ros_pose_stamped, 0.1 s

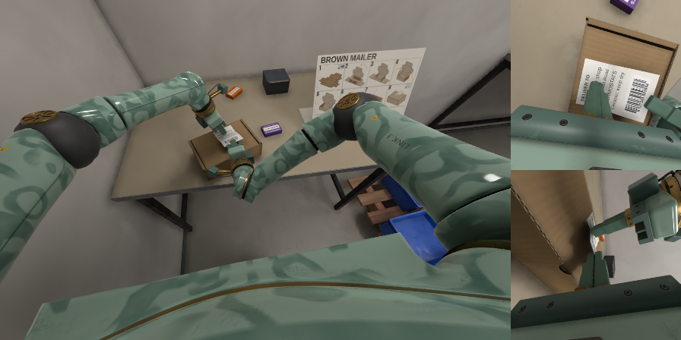R 535 -4 884, 96 10 -26, 25 10 96, 0. L 616 30 872, 12 -29 -95, -92 -38 -1, 0. Base. Camera 136 -12 1350, 51 -9 -85, -17 -98 0
right_pose: {position: {x: 0.5346, y: -0.0045, z: 0.8844}, orientation: {x: 0.508, y: 0.611, z: 0.436, w: 0.423}}
right_gripper: {position: 0.0003}
left_pose: {position: {x: 0.6157, y: 0.0296, z: 0.8719}, orientation: {x: 0.821, y: -0.549, z: 0.132, w: 0.085}}
left_gripper: {position: 0.0000}
base: {forward: 0.0000, left: 0.0000, turn_left: 0.000}

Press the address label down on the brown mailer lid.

right_pose: {position: {x: 0.5340, y: -0.0043, z: 0.8859}, orientation: {x: 0.508, y: 0.611, z: 0.436, w: 0.423}}
right_gripper: {position: 0.0153}
left_pose: {position: {x: 0.6152, y: 0.0297, z: 0.8681}, orientation: {x: 0.821, y: -0.549, z: 0.131, w: 0.085}}
